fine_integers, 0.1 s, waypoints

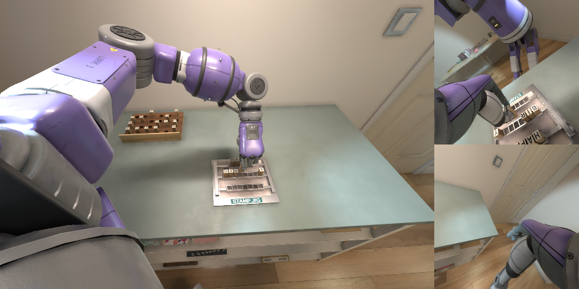R 441 -261 317, 0 0 -100, 100 0 0, 96, tips 15 -12 123, 21 106 124, 4 106 125, -13 107 122. L 417 225 98, 0 0 -100, 65 76 0, 3, tips 15 -35 124, 16 -59 125, 7 -45 62, -10 -43 56. Base. Head 46 47. Camera 144 57 524, 47 49 -74, 72 -69 0
44053,-26097,31657,-22214,-22208,-6,9600,1497,-1204,12306,2111,10564,12424,396,10633,12532,-1254,10668,12163,41712,22549,9804,-10930,-29443,-44,255,1521,-3474,12395,1588,-5925,12542,667,-4533,6243,-984,-4289,5552,0,0,0,8040,8280

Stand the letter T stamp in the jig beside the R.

44028,-26064,31676,-22225,-22206,3,9600,1492,-1200,12307,2112,10562,12425,393,10631,12533,-1256,10666,12164,42085,22803,8690,-10775,-29505,-44,91,1608,-4331,12123,1763,-5156,12235,665,-4533,6231,-980,-4209,5600,-2,1,-4,8024,8279
